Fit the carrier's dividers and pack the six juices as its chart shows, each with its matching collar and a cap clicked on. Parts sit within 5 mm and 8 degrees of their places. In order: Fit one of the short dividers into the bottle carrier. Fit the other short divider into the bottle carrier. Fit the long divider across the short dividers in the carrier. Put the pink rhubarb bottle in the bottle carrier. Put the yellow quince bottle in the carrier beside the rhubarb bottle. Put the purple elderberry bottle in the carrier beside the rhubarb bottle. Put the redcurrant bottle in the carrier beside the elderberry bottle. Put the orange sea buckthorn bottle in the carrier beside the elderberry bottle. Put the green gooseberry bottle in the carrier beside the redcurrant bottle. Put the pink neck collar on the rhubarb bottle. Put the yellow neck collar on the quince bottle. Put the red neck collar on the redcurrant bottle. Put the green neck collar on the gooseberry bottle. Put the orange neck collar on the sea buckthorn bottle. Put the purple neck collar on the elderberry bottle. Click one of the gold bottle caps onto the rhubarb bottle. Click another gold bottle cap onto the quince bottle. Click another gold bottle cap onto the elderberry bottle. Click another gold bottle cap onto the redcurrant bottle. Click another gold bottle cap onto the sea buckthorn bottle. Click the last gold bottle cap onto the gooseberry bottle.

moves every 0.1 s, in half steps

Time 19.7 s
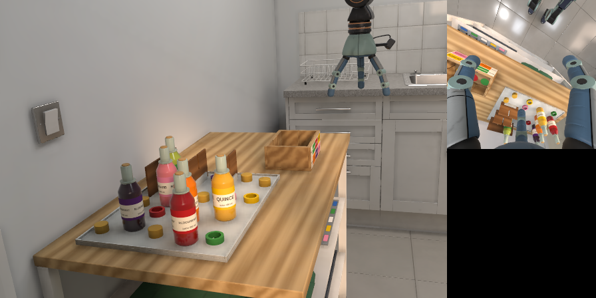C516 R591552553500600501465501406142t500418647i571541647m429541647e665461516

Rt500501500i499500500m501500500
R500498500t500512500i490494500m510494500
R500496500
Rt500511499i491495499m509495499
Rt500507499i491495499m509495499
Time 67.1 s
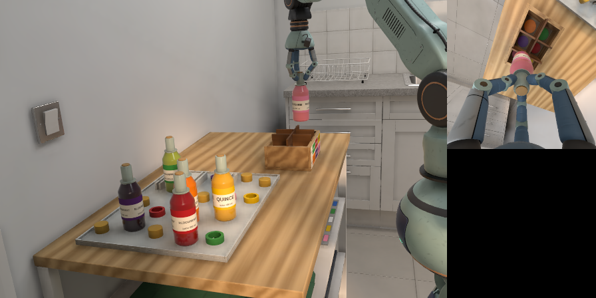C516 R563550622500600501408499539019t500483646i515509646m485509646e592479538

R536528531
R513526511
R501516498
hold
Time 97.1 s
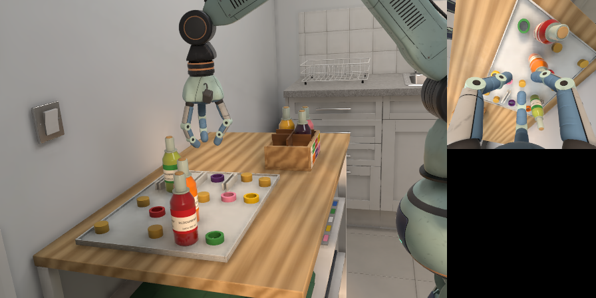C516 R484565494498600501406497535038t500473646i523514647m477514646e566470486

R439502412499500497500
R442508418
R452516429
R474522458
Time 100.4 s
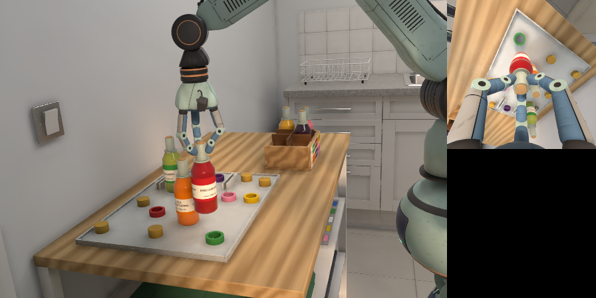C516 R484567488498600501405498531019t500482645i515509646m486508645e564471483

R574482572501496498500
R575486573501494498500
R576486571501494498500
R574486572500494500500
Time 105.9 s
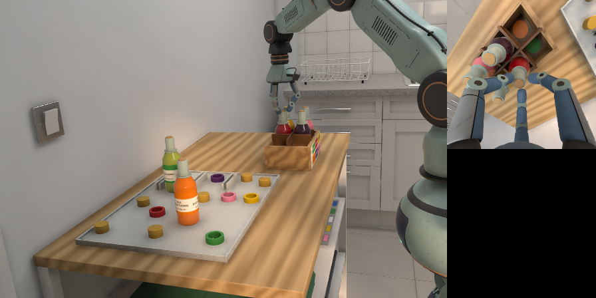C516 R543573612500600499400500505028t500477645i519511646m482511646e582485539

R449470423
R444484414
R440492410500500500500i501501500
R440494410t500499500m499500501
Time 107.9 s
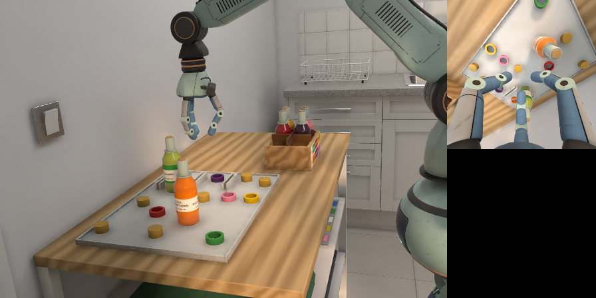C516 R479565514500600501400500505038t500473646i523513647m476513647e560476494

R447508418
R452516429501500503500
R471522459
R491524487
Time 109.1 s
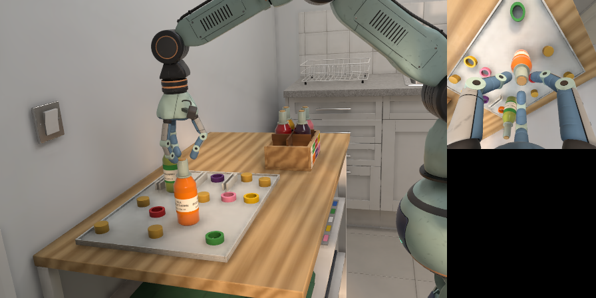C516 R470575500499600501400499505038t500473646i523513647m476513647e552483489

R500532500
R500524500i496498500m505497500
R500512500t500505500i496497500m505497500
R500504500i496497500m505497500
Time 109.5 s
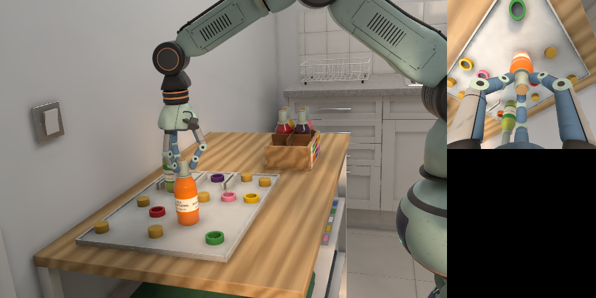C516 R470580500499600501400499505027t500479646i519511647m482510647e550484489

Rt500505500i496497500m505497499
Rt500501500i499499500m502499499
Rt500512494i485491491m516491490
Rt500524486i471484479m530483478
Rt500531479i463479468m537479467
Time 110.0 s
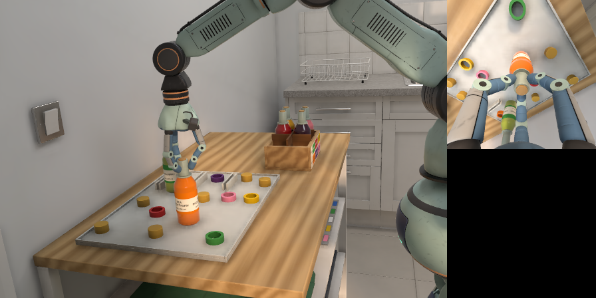C516 R470581500499600501400499505020t500482646i516509646m485509646e550484489

Rt500530481i464479470m536479469
R500492500i465479470
R500480500t500528482
R512468512
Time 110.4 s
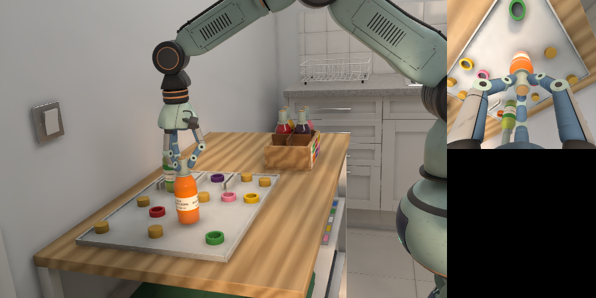C516 R470579500499600501400499505019t500483645i516510646m485509646e551484489

R532462534
R552458557
R565464572
R573472578
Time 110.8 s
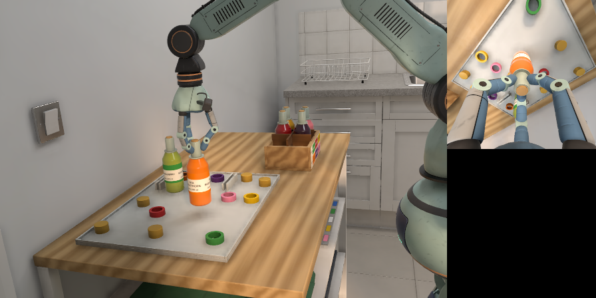C516 R480572511498600501400498505019t500483645i516510646m485509646e560476493

R573476578
R574476579
R574476579
R574476579
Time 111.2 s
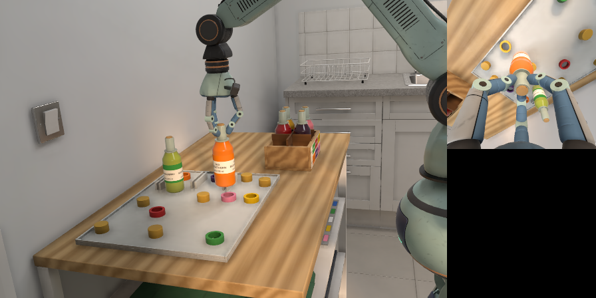C516 R496567529498600501400498505019t500483645i516510646m485509646e571469498

R573478578
R573478578
R573478578
R573478578
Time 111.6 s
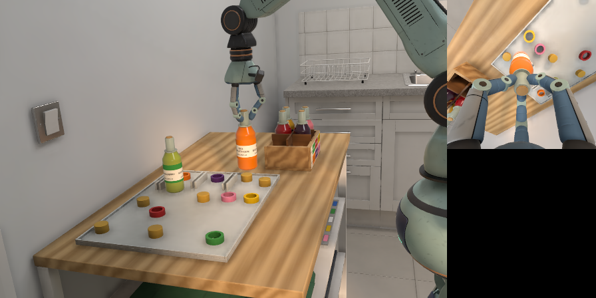C516 R512563546498600501400498505019t500483645i516510646m485509646e580465502

R574478581
R572476580
R573478578
R573478578
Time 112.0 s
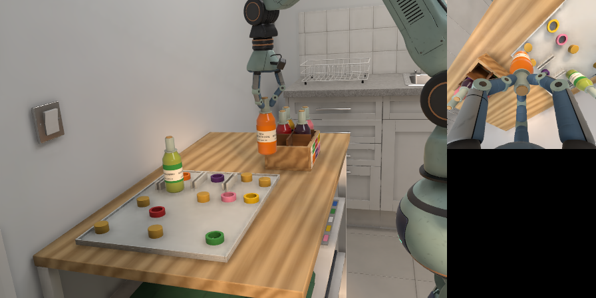C516 R528558564499600501400499505019t500483645i516510646m485509646e586463506

R573478578i465478470m535480470
R573478578
R573480578
R571484578
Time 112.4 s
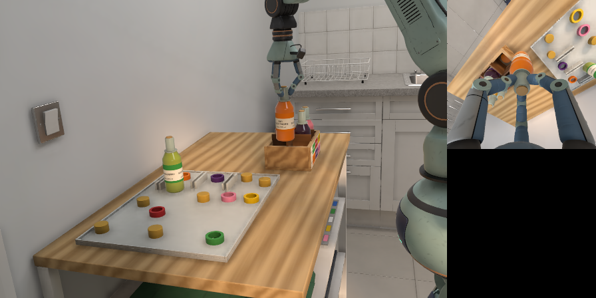C516 R544554581499600501400499505019t500483645i516510646m486509646e591463512

R566488573
R552498557
R526514529
R507516508
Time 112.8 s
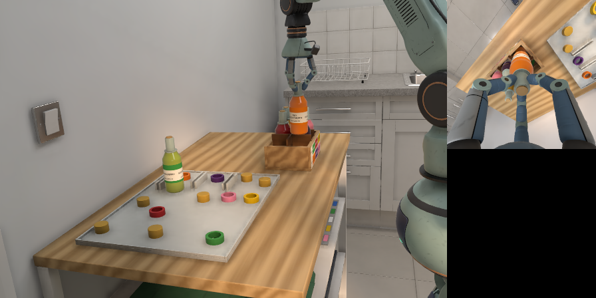C516 R555554593499600501400499505019t500483645i516510646m486509646e593466518

R500508500501500498500
hold
hold
R501498498
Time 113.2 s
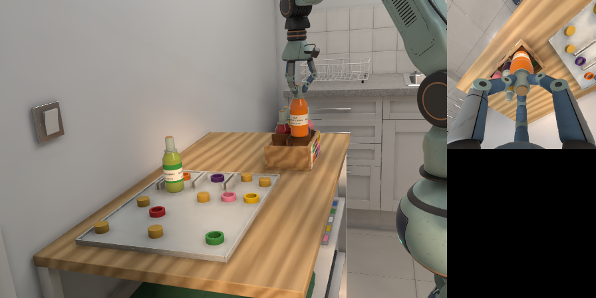C516 R555556594500600501400500505019t500483645i516510646m486509646e593466519

hold
hold
hold
R500512500
R500530500499500502500
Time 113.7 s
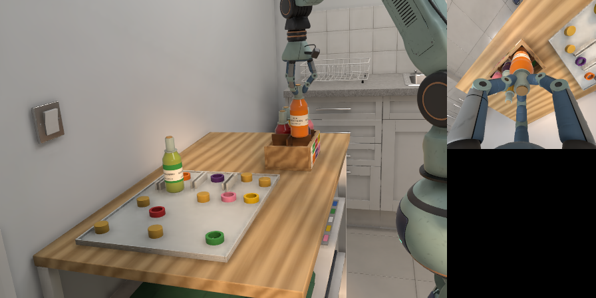C516 R555557593500600501400500505019t500483645i516510646m486509646e592466519

R500542500
R500548500i466477470m535480471
R499552497
R498552499
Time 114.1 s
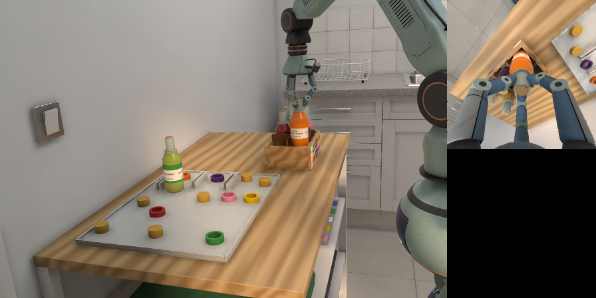C516 R555568593499600500400499505019t500483645i516509646m486509646e591468522

R500550500
R500550500
R500540500
R500528500
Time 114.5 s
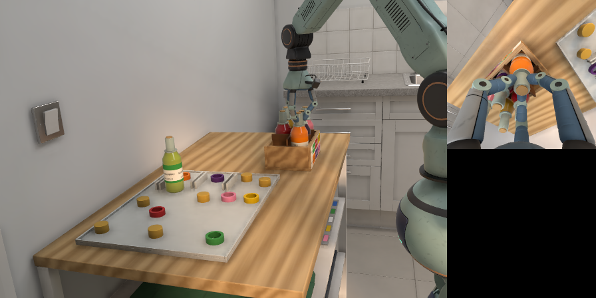C516 R555579593499600500400499505019t500483645i516509646m486509646e589471526

R501512498
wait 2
R500502500
R500504500t500522487i472482479m527483480
Rt500508497i489493495m510494495
R500502500t500499500i501500500m499500500
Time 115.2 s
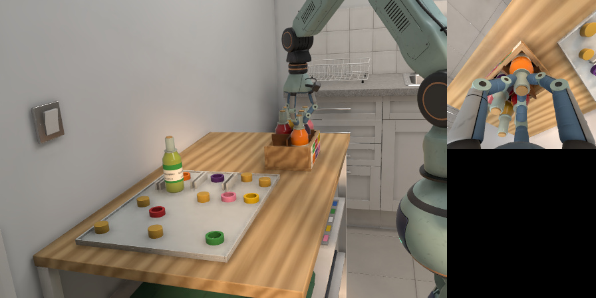C516 R555580593499600501400499505021t500482646i516509646m485509646e588472526

Rt500497500i503501500m498502500
R500500500t500495500i504502500m496502500
R501484498t500494500i505503500m494504500
R496462498t500494500i505503500m493504500
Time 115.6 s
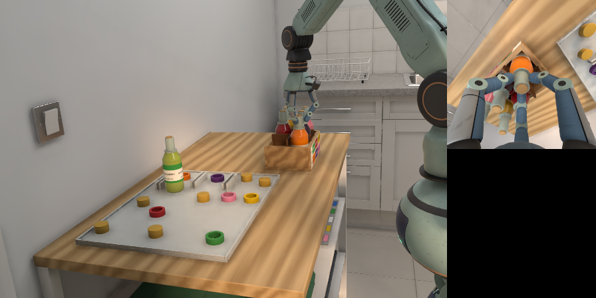C516 R555578593499600501400499505032t500476646i521512646m480512646e589471526

R479440492t500496501m495502501
R457434483
R430450474501500503500
R413472468i500500501
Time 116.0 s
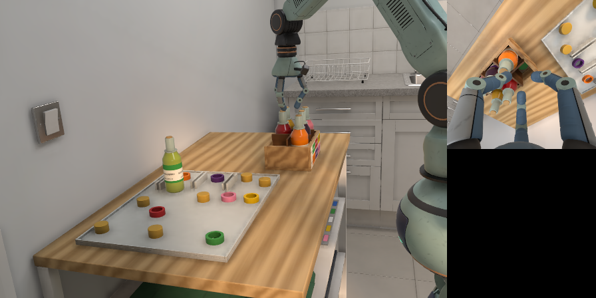C516 R544566589498600501400498505039t500473647i524513646m476513647e588469521

R403486465501500503500
R401494465501500503500
R402498463501500503500
R404500464500500504500
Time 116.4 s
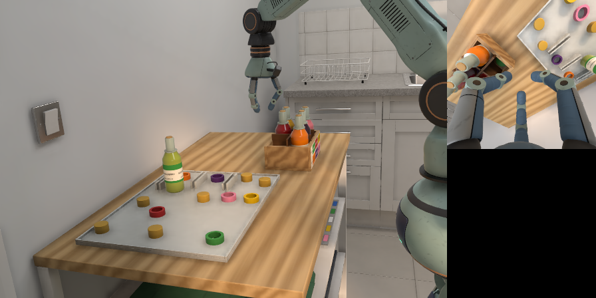C516 R522565581497600502400497505039t500473647i524513647m476513647e580471519

R401500465502500505500
R401500465
R402500463502500505500
R401500462
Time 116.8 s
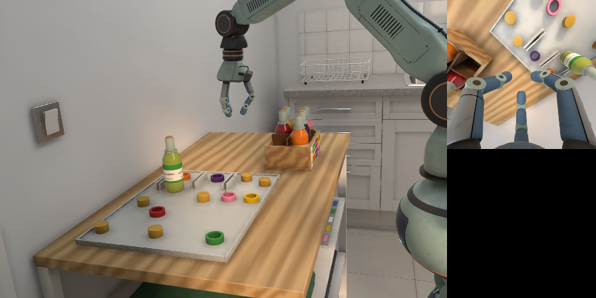C516 R501565573494600504400494505039t500473647i524513647m476513647e570477517

R402498463502500505500
R403500465
R403500465501500503500
R401502465503500504500
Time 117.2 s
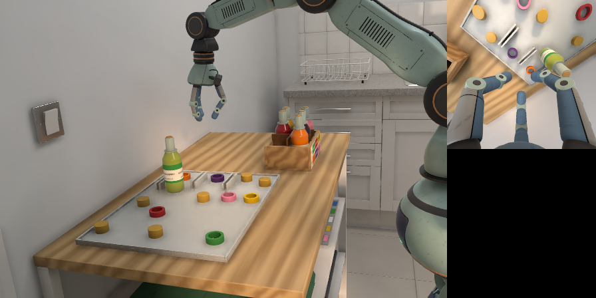C516 R479565565492600505400492505039t500473647i524513647m476513647e558487516

R401502465502500505500
R404504464
R413512468501500503500
R424520473501500503500
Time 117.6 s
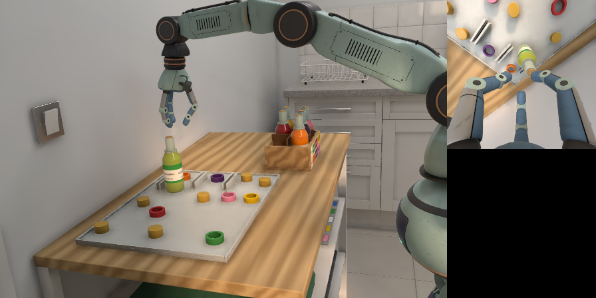C516 R459566557490599505401490505039t500473647i524513647m476513647e545505516

R456524485
R487526496501500503500
R499514502
hold
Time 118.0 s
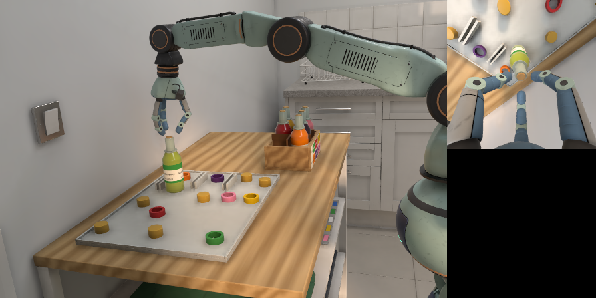C516 R456571556489599506401489505039t500473647i524513647m476513647e541513515

hold
R500500500
hold
R500500500
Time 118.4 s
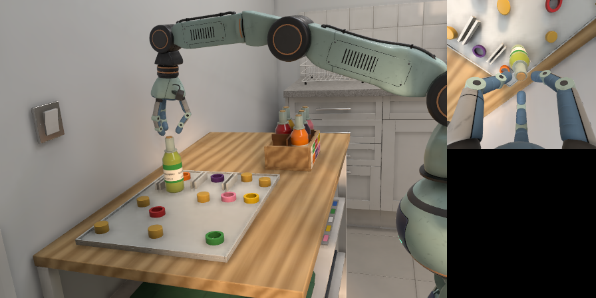C516 R456571556489599506401489505039t500473647i524513647m476513647e541512515

hold
R500512500
R500522500
R500532500
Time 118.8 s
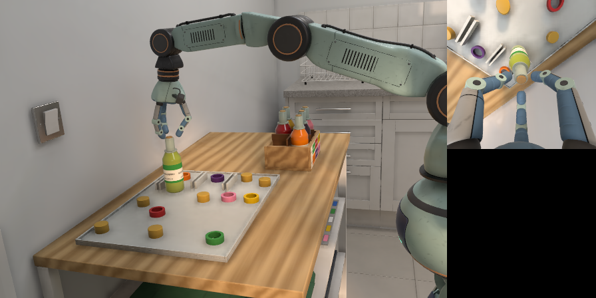C516 R456574556489599506401489505039t500473647i524513647m476513647e541512515

R497536501t500505500i495497500m505497500
R499532502
R500522500t500506500i495497500m505497500
R501512498t500506500i495497500m505497500
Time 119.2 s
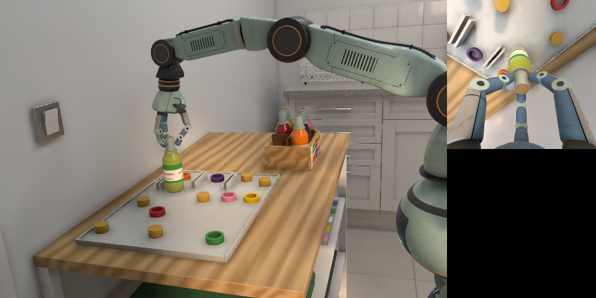C516 R455580556489599506401489505027t500479647i519511647m481511647e541513515

Rt500505500i495497500m505497500
Ri495497500m505497500
Rt500507497i492495496m509496496
Rt500519490i477487485m523487485
Rt500530481i465481471m535481471
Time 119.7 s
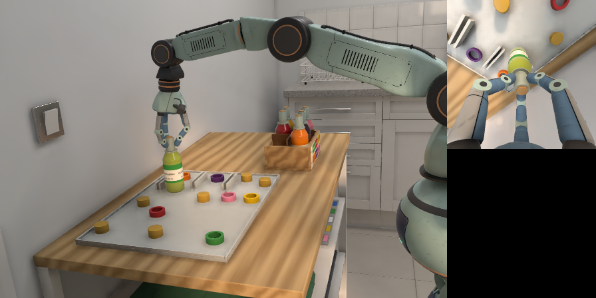C516 R455580556489599506401489505021t500481647i516509647m484509647e541513515

Rt500532479i463479467m537479467
Rm536479468
R500492500
R500482500t500530481
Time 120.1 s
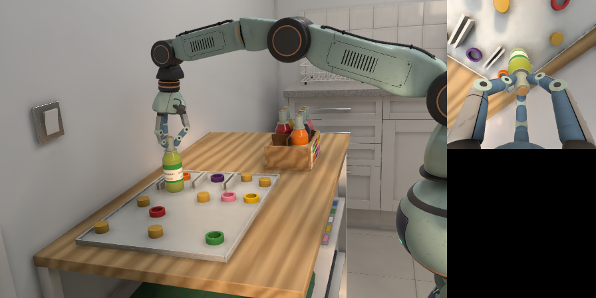C516 R455580556489599506401489505019t500483646i515509646m485509646e541513515

R509464504i464478468
R527446513500498500500
R550438525
R572446536500496500500
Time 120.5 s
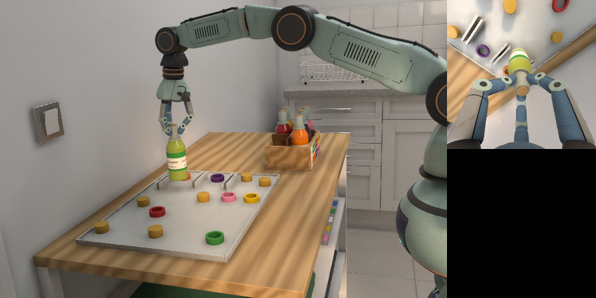C516 R461571559489599506401489504019t500483646i515509646m485508646e545504516

R586458543500496500500
R591468545499496497500
R591472545499496497500
R593476546501494498500
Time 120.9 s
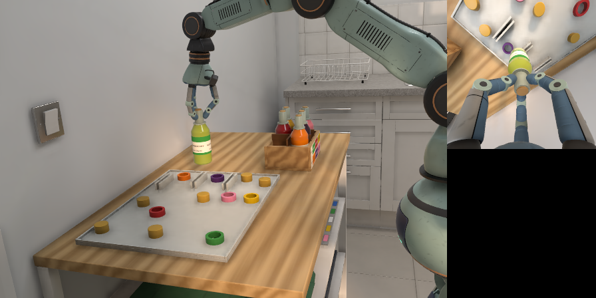C516 R480564569489599505401489501019t500483646i515509646m485508646e558488518

R594476544501494498500
R594476544499494497500
R591476545
R590478547501496498500
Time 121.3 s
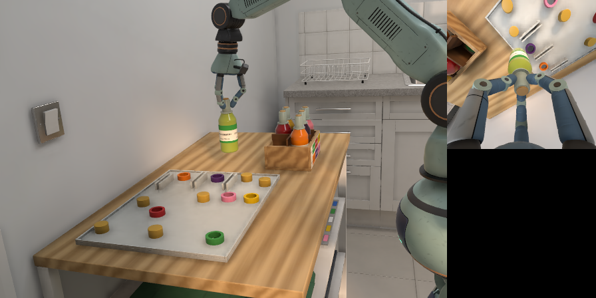C516 R501559579490599504401490497019t500483646i515509646m485508646e570478519

R593478546501494498500
R593478546499494497500
R593478546498494499500
R593478546
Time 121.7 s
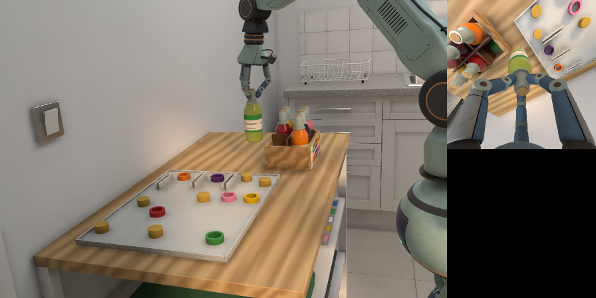C516 R521555589490599504401490493019t500483646i515509646m485508646e580472521

R590484543501496498500
R584488542
R563500531501498498500
R530512515
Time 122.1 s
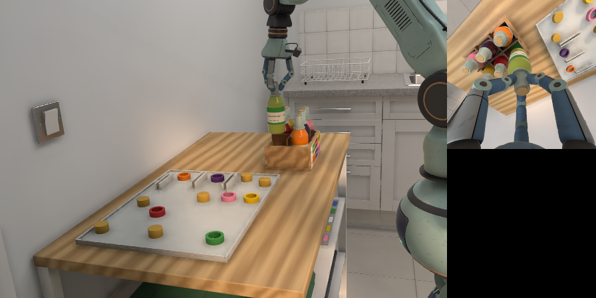C516 R539553598490599504401491490019t500483646i515509646m485508646e588470523

R507516504
R500508500
hold
R500498500
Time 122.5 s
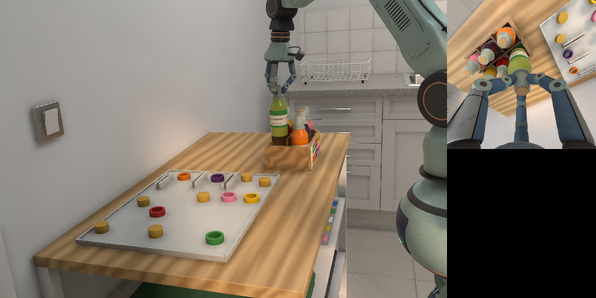C516 R540556599491600504401491490019t500483646i515509646m485508646e588470523

hold
hold
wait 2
R500512500499500502500
R499528502497500501500
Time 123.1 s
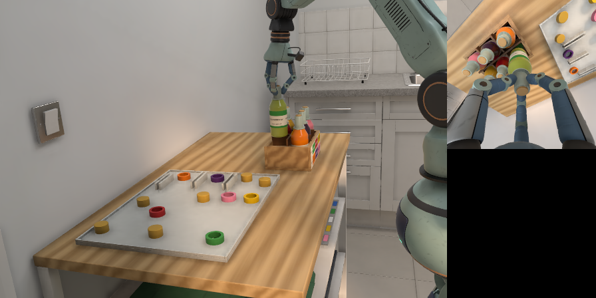C516 R540557599491599504401491490019t500483646i515509646m485508646e587471524

R501542503497500501500
R500548500
R501552498
R500552500
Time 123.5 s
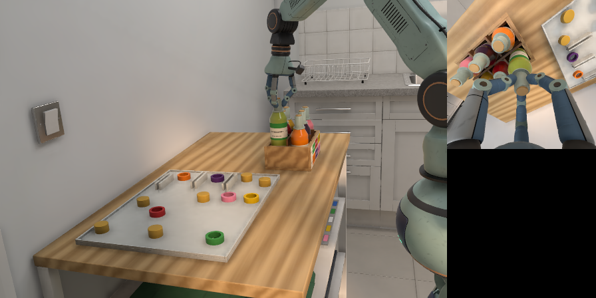C516 R540568599490599502401490490019t500483646i515509646m485508646e586473527

R500550500
R500548500
R500540500
R500528500
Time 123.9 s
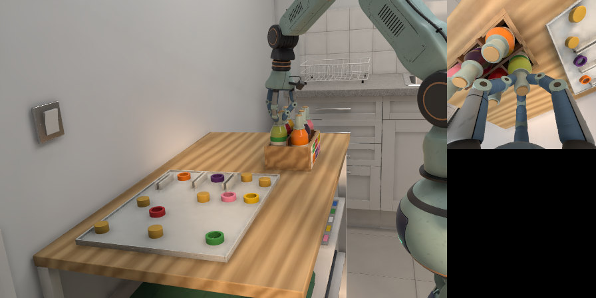C516 R539579599490599502401490490019t500483646i515509646m485508646e584477530

R501512498t500529481i464477468
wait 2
R500502500t500523487i471482478m529484479
Rt500508497i489493495m511494495
Rt500499500i501500500m499500500
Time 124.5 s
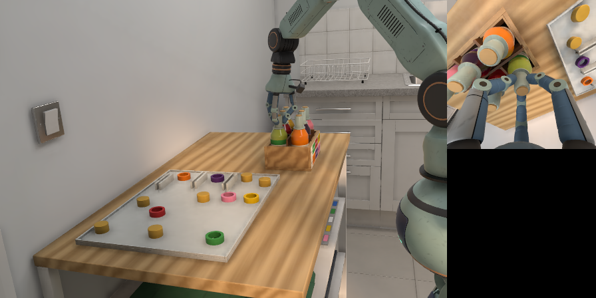C516 R540580599490599503401490490020t500482646i516509647m485509646e583477530

R500498500t500497500i502501500m498501500
R501482498t500495500i504502500m496502500
R499466493t500499500i502501500m499501500
R492466467t500493500i507504500m493504500
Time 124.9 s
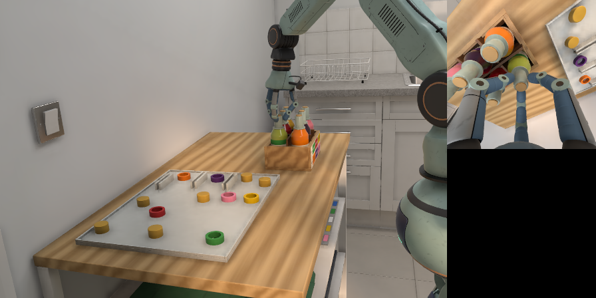C516 R540576599490599503401490490029t500477646i519510647m481511647e584475529

R482480437501498498500t500497500i503502500m497502500
R473502415499498497500m497502499
R471524405499498497500m500501500
R469534404499496497500
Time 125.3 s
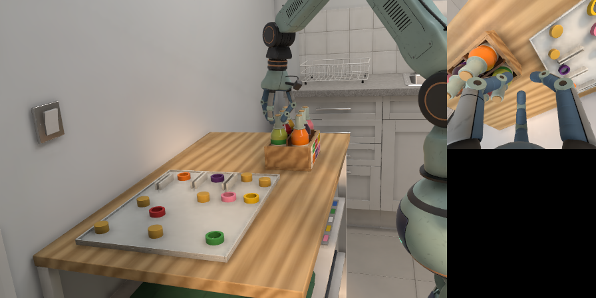C516 R534576581491600503401492489036t500474646i522512647m477513646e584470519

R467536405498496495500t500494500i505503500m495503500
R459538406498496495500t500491500i508505500m492504500
R451538409499496497500m493504500
R445536417499496497500
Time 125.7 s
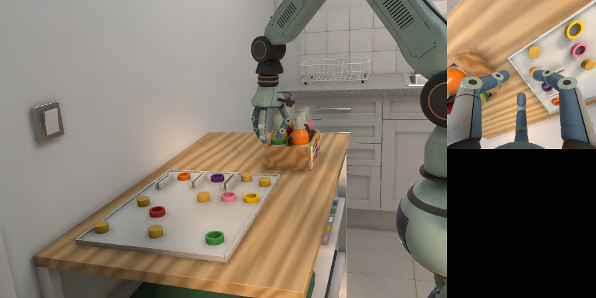C516 R526585561494600503401495486050t500467646i528516647m471516647e579469512

R441536421497494496500
R432538426497494496500
R426538430499496497500
R424536433499496497500
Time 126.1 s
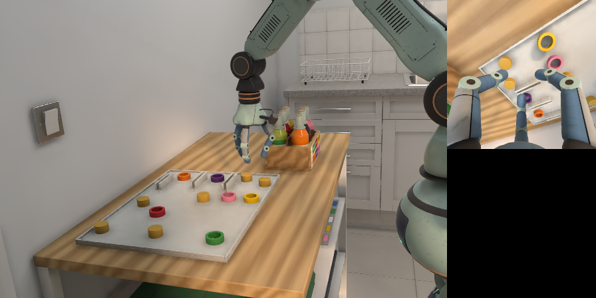C516 R512593544497600502402498482054t500465646i530517647m470517647e569473508

R423538435499496497500
R431544441
R443544452498498499500
R467540472
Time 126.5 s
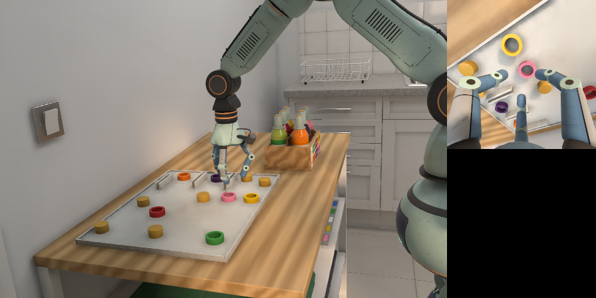C516 R497602531500600501402500480054t500465646i530517647m470518647e557482505

R488532492
R501516503
R502506501
R500502500
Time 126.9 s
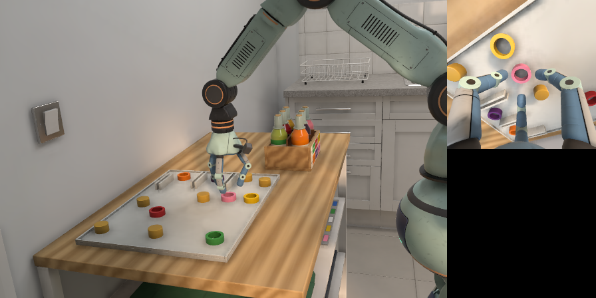C516 R495606530499600501402499480054t500465646i530517647m470518647e555485505

hold
hold
hold
R500508500
R501518498
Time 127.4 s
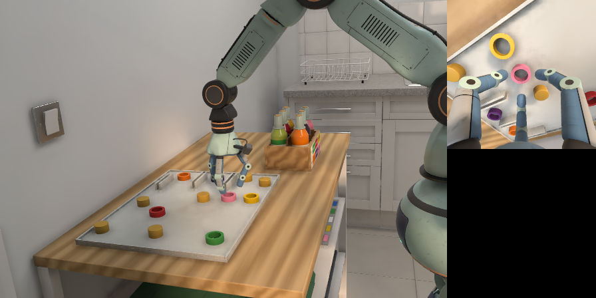C516 R495607530499600501402499480054t500465646i530517647m470518647e554485505

R501528498
R500532500t500505500i495497500m505497500
R500526500
R500516500i495497500
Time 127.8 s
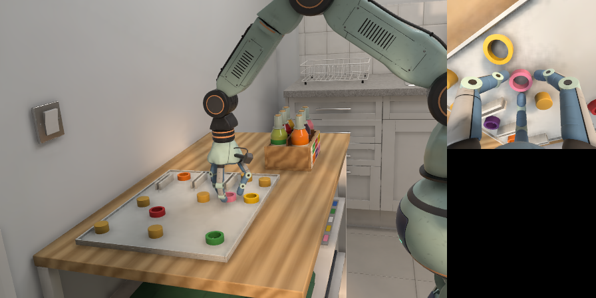C516 R495613530499600501402499480047t500469646i527516647m473516647e552488506

R500510500t500505500i495497500m505497500
Ri495497500m505497500
Rt500505500i495497500m505497500
Rt500501500i497499499m503498499
